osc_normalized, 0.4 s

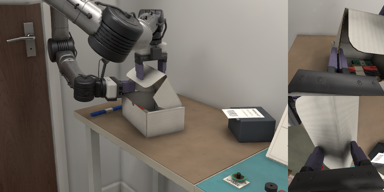R 401 39 182, 0 0 -100, 86 51 0, 68. L 322 121 110, 87 48 -7, 48 -88 -2, 2. Base. Camera 497 -1054 480, -10 94 -32, 99 11 0

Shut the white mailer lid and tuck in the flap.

[0.016, 0.008, -0.045, 0.000, 0.000, 0.000, -0.42, 0.000, 0.000, 0.000, 0.000, 0.000, 0.000, 1.00, 0.000, 0.000, 0.000]
